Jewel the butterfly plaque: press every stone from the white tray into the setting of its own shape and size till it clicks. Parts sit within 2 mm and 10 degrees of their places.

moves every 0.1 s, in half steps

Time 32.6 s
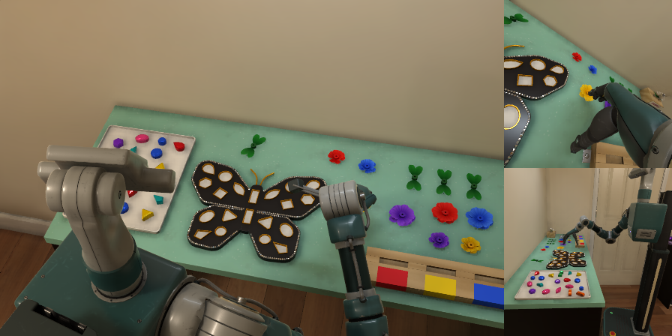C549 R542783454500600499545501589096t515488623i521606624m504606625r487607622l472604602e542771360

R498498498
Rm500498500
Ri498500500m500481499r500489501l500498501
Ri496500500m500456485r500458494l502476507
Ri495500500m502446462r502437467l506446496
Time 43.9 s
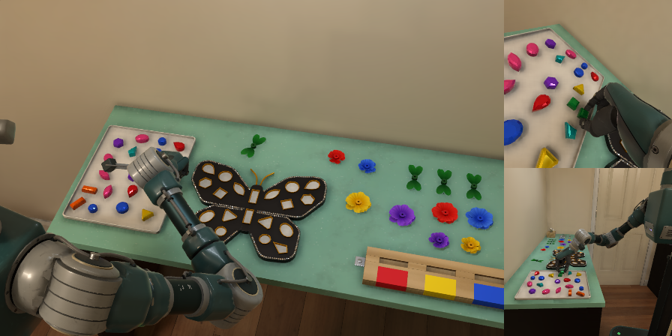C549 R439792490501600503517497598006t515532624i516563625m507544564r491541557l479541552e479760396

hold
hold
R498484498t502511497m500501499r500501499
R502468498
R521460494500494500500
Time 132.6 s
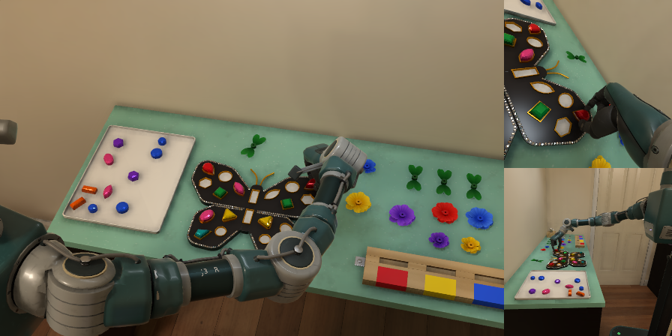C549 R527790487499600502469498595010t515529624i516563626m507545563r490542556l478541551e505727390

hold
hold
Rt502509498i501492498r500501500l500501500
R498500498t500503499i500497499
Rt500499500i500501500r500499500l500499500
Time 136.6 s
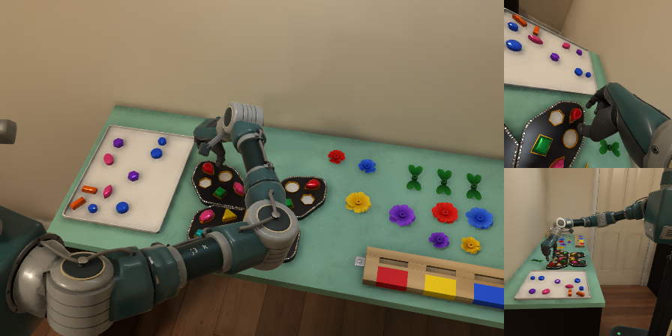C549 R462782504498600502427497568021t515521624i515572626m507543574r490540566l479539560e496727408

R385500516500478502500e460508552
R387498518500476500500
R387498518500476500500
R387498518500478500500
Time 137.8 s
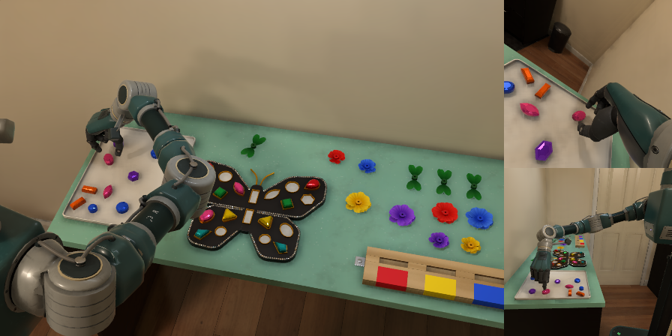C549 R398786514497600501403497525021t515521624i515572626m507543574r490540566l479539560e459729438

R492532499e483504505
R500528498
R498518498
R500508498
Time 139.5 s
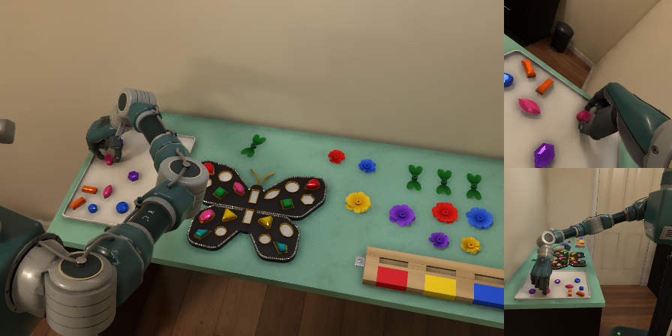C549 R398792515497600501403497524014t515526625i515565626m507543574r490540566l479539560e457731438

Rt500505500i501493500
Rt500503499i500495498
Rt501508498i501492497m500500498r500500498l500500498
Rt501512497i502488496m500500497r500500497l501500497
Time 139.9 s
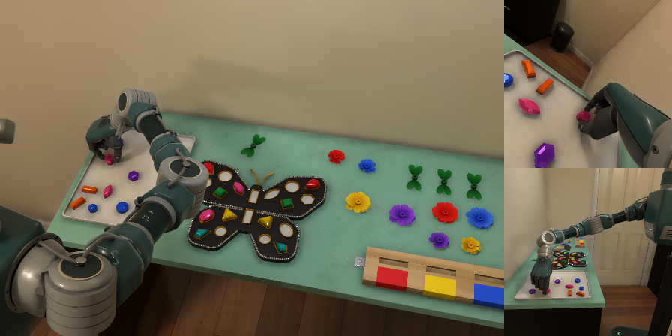C549 R398792515497600501403497524012t515526625i515563625m507544573r490540565l478539559e457731438

Rt501513497m500500497r500500497
Rt501514497i502488497m500500497r500500497l501501497
Rt501513497m500500497r500500497
Rm500500497r500500497l500500498
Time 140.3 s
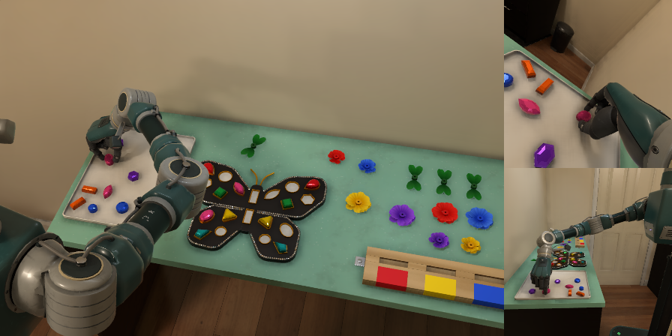C549 R398792515497600501403497524011t515527625i516562626m507544569r490540561l479540555e457731438

Rm500500497r500500497l500500498
R498492498
R498476498m500500497r500501497l500501498
R511462492e524476500
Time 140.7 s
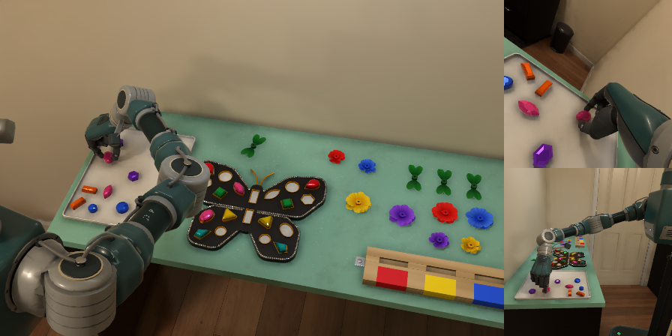C549 R398789515497600501403497524011t515527625i516563626m507544566r490540558l479541553e457730438

R531460480m500500497l500501498e545474492
R555468468e565484475
R574480457m500501498r500501499l500501499e574496461
R587488450e577500454
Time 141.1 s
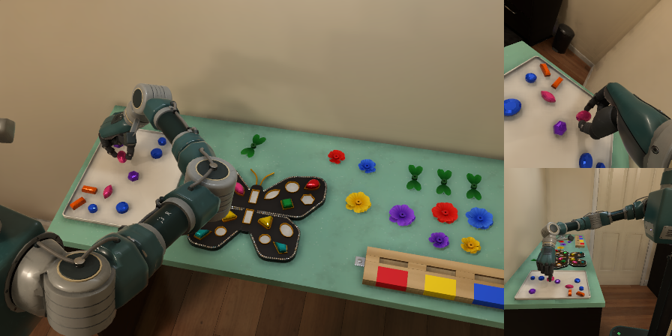C549 R408783509497600502403497524011t515527625i516563626m507544563r490541557l478541551e471726433

R592496447498498500500e574502446
R594500445r499502499e569502443
R594500447e565500440
R594500447500498500500e558500439
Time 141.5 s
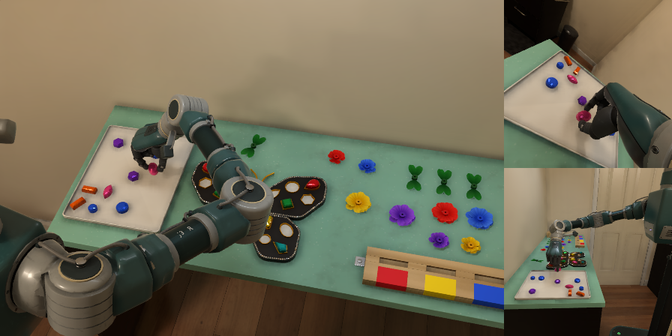C549 R432782496497600501403497523012t515527625i516563626m507545563r490543556l478542551e487726420

R592500447e554496438
R592500447
R594500447
R594500447
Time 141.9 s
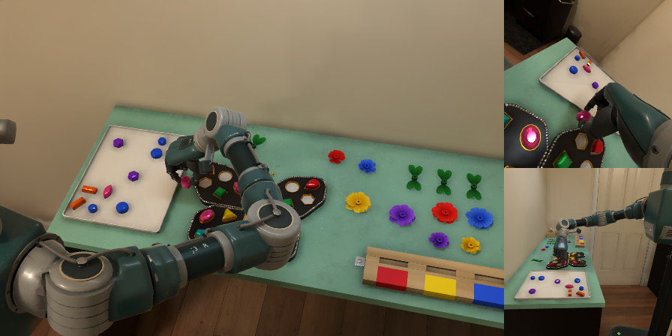C549 R453783485497600502403497522012t515527625i516563626m507545563r490543556l478542551e498725406

R592500447498498500500
R592498447e531488444
R594500447e527486447
R594500447e523488447
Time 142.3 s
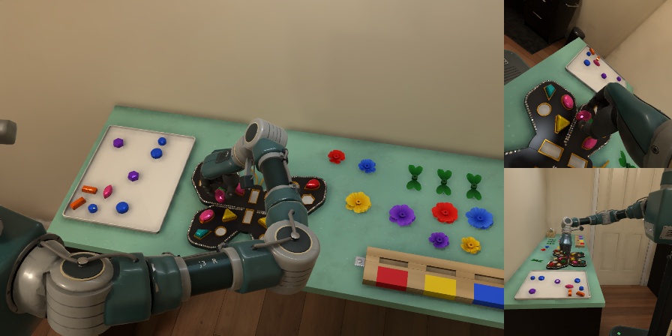C549 R473783474496600501402496521012t515527625i516563626m507545563r490543556l478542551e505723393

R594500447e518492454
R592498447500498498500e516488453
R592498447
R591500450
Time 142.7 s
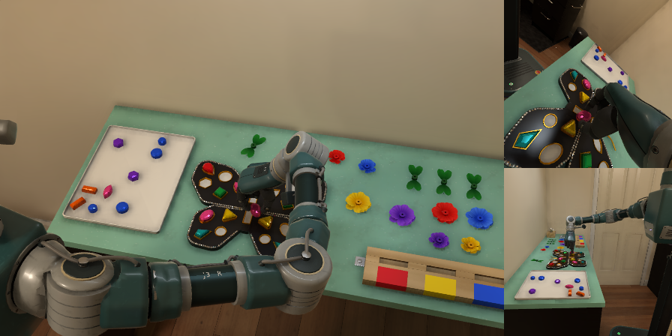C549 R494783462497600501402497521012t515527625i516563626m507545563r490543556l478542551e509721383

R587504450
R570508459
R548512471
R526516483500498500500
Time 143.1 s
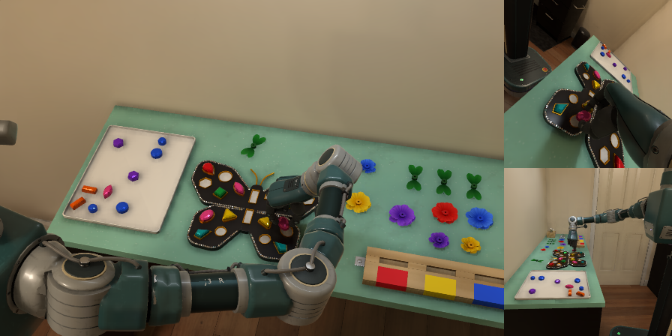C549 R508785455497600501402497520012t515527625i516563626m507545563r490543556l478542551e510721378

R509514494
R500512500
R498510500
R498506498
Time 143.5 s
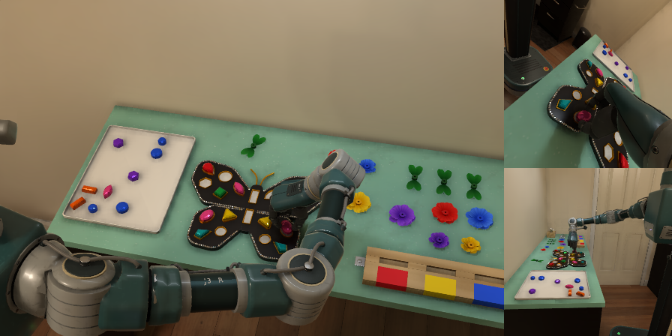C549 R509788454497600501402496520012t515527625i516563626m507545563r490543556l478542551e510722378

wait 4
R496498501
hold
hold
R496498499
hold
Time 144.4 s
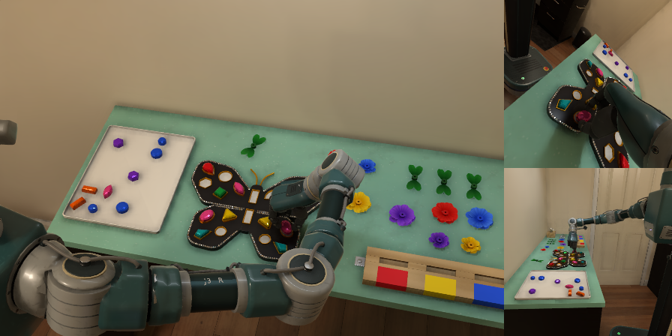C549 R509788455497600501402497520012t515527625i516563626m507545563r490543556l478542551e510722378

hold
R498502498498500498500
R498506498
R498508498e499498506
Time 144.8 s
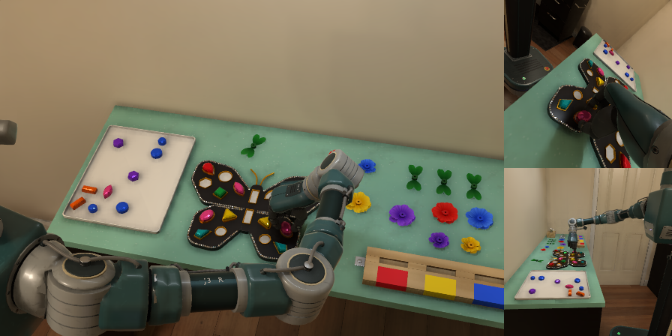C549 R508789454497600500402497520012t515527625i516562626m507545563r490543556l478542551e509722379

R498508498t502513497
R498504498
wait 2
Rt501506498i501494498
R498500498t500499500i500499500
Ri500501500
R498498498t500499500i500501500
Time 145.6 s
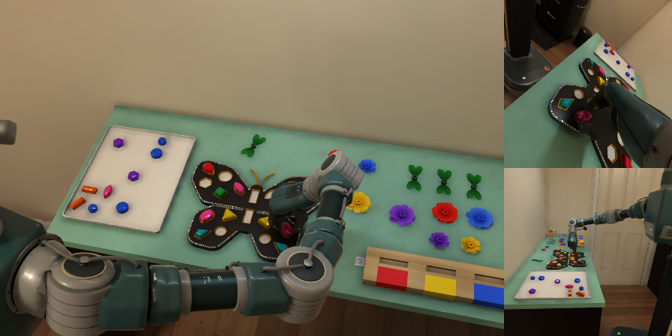C549 R509789454497600500402497520014t516525625i516564626m507545563r490543556l478542551e509722379

Rt500498500i500502500
R498496498t500497500i500503500
R498486498t500494500i500508499m500499504r500498504l500499503
R496478499t500497500i500506499m500498507r500499504
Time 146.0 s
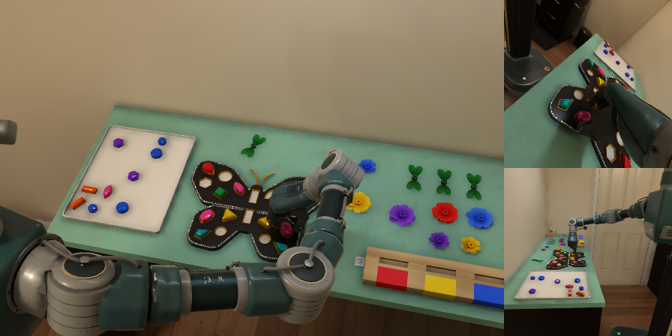C549 R509788454497600500402497520021t516521625i516570625m507544565r490542558l478541553e510722379

R488478502t499500500m500498507r500498507l501498505
R478482504m499500506r500500504l500499503
R470488505t500502500i500499500m499501504r500500503l500500503
R470498505t500501500m500501503r500500502l500500502
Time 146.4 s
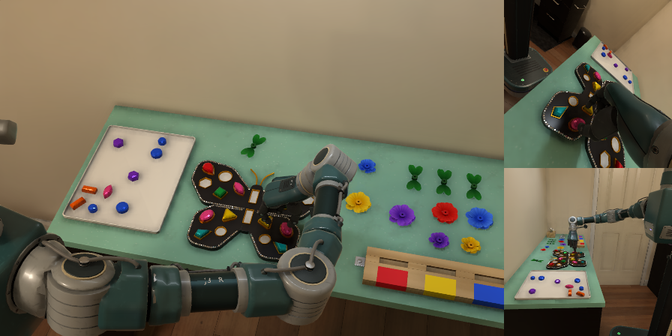C549 R504785455498600500402498520020t515522624i516571625m506543573r490541563l478540557e510721378

R480508503r500500502
R490514502i499500500m500500501r500500502l501500501
R496514501l501500501
R498520498r500499501
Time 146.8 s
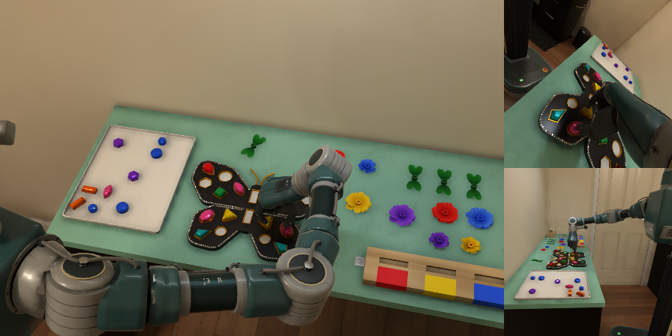C549 R503786456498600501402498520020t516522624i515571625m506543574r490541565l479540559e510721378

R498524498l500499501
R498524498
R495524497
hold
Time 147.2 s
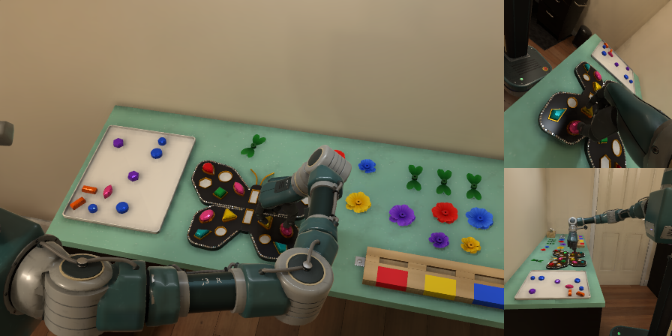C549 R503786456499600501402499520020t516523624i515571625m506543574r490540566l478539559e510722379

Rt498500500
Rt497500501
R497520496t498501501i500499500
R495506497t499502500i501496499l501500500
R491490497t500507499i501492499m500500497r500500498l501500498
R472480503t500511498i501489498r500500497
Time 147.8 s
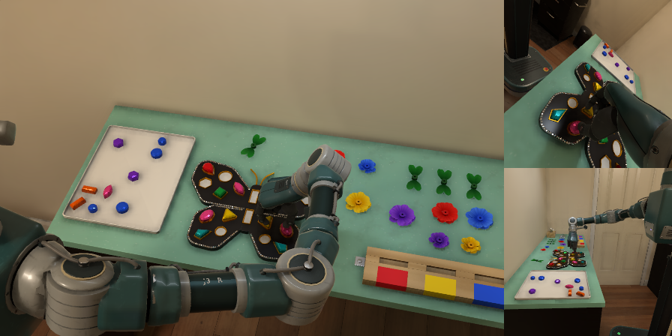C549 R503786456499600500402499520018t515523624i516569625m506543574r490540566l479539559e510721378

R448476507t499498501i499503501m500500501r500500501l500500501e503490495
R424482509t499494501e502492500
R409490514e499500504
R397496516e496508513
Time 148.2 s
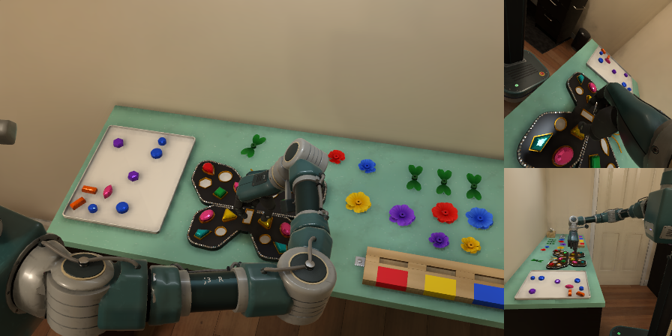C549 R488782458498600500402498520017t515524624i515569625m506543574r490540566l479539560e510720378

R394500519e495508517
R394500519
R394498519
R393498517
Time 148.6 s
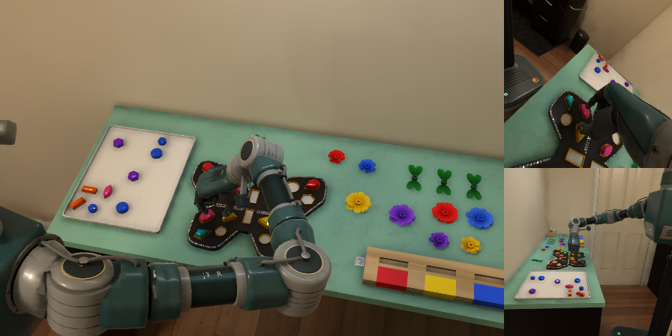C549 R466782462498600500402498520018t515523624i515570625m506543574r490540566l479539560e509722383

R393500517
R394500519
R394500519e480508550
R394500519
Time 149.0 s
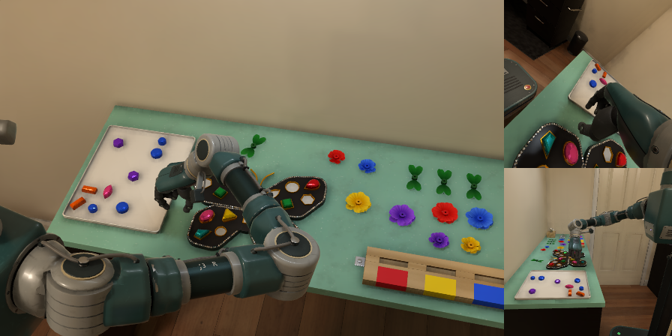C549 R443783466498600500402498520018t515523624i515570625m506543574r490540566l479539560e505725393

R394498519
R393498517
R393498517502500502500
R394500519e458510562
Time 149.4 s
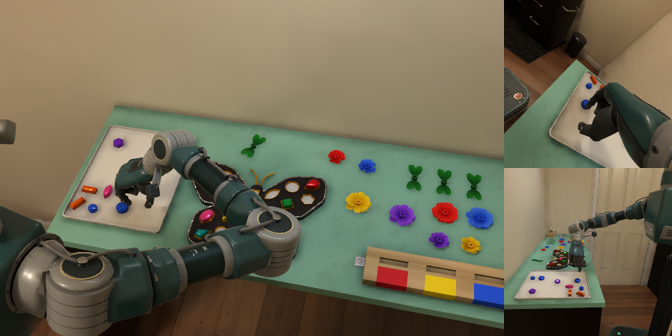C549 R421782471497600501402497520018t515523624i515570625m506543574r490540566l479539560e497728406

R394500519e453506565
R400504518e450508560
R409508516
R431514510
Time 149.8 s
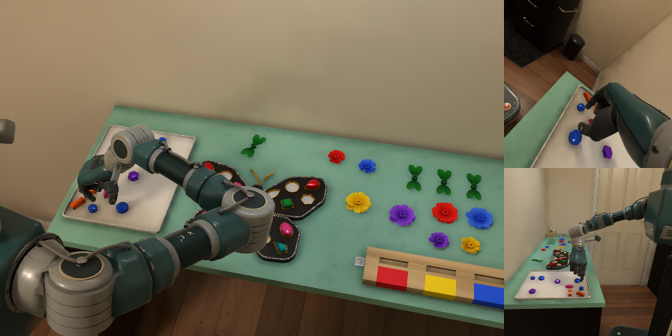C549 R400783475497600501402497520018t515523624i515570625m506543574r490540566l479539560e486730419

R454520506
R478528502
R492534499
R498528500
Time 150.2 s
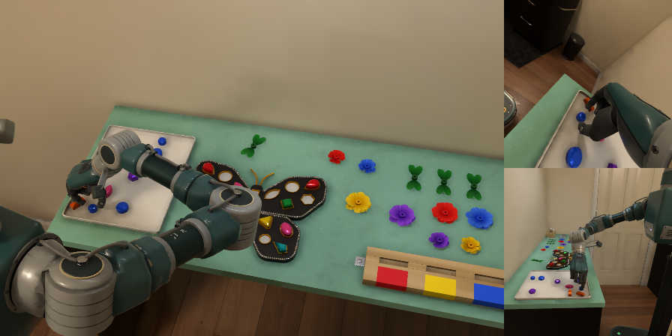C549 R394789476497600501402497520018t515523624i515570625m506543574r490540566l479539560e482733421

R498520500
hold
hold
R498500498
hold
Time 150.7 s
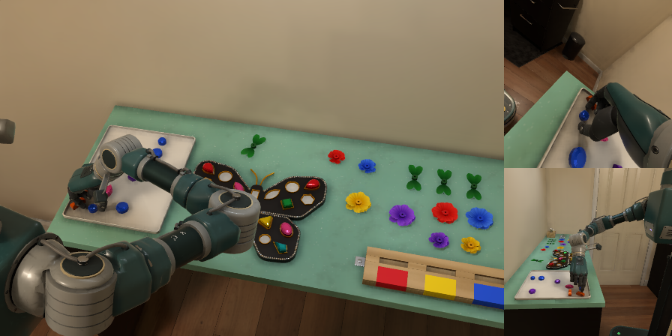C549 R394792476497600501402497520018t515523624i515570625m506543574r490540566l479539560e481735421

hold
Rt501500500
hold
R498502498
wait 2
Rt500504500i500495500
hold
Rt500504500i500494500
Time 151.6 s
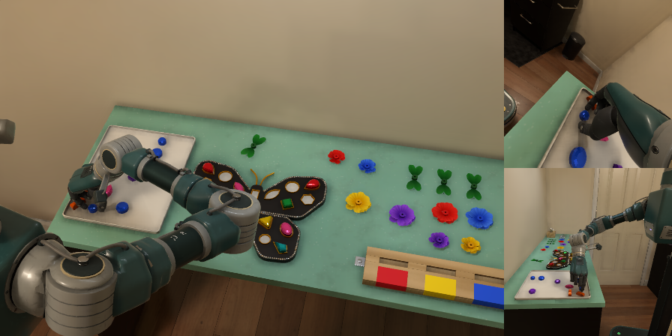C549 R394792475497600501402497520014t515526624i515566626m506543574r490540566l479539560e481735421

Rt500504500i500494500
Rt500504500i500494500
Rt500505500i501494500
Rt500502499i500497499
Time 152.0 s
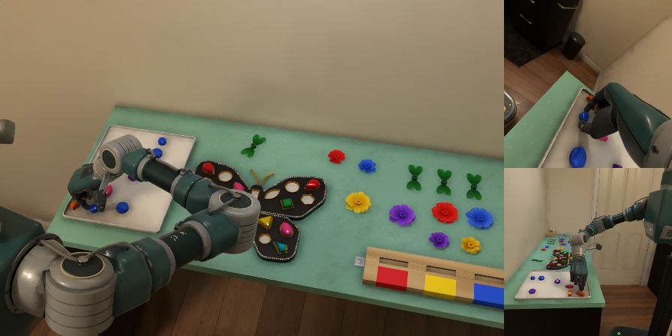C549 R394792475497600501402497520010t515527625i515561626m506543574r490540566l479539560e481735421

Rt500507498i501493497m500500499r500500498l500500499
Rt501511497i502490496m500500497r500500497l501500497
Rt501513497i502490497r500500497
Rm500500497r500500497l501501497
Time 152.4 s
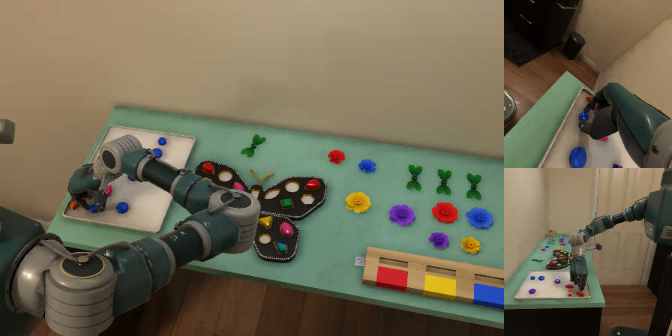C549 R394792475497600501402497520009t515528624i516560625m506544571r490540563l479539557e481735421

Rt501512497m500500497r500500497
Rm500500497r500500497l500500498
Rm500500497r500500497l500500498
hold
R498492500500502500500t502511497m500500497r500501497l500501498
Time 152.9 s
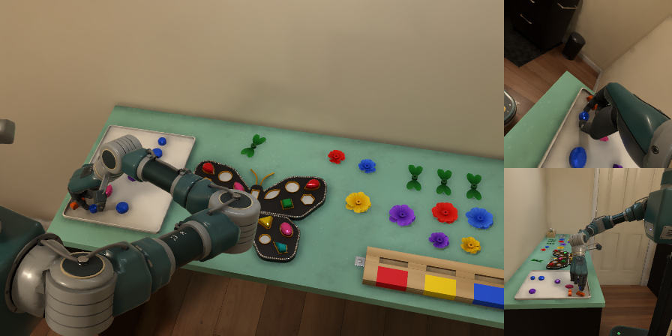C549 R394792475497600501402497520009t515528624i516560625m506544567r490540559l479540554e481735421

R498476500
R511464496500508500500i501489496m500500497l500501498
R532462488500518500500
R560470481500526500500m500501498r500501499l500501499e555476456
